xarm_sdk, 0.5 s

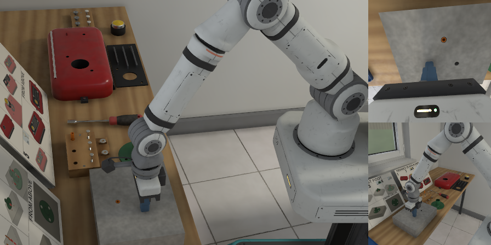R 538 169 77, 0 0 -100, 19 -98 0, 0. Base. Camera 573 1061 1065, -10 -77 -63, -100 6 7
arm.set_servo_cartesian([537.7, 168.7, 77.4, 179.9, 0.2, 10.7])
arm.set_gripper_position(0)
base.move(0.0, 0.0, 0.0)

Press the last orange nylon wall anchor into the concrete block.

arm.set_servo_cartesian([576.4, 112.4, 107.7, 179.9, 0.0, 10.7])
base.move(0.3, 0.0, 0.0)
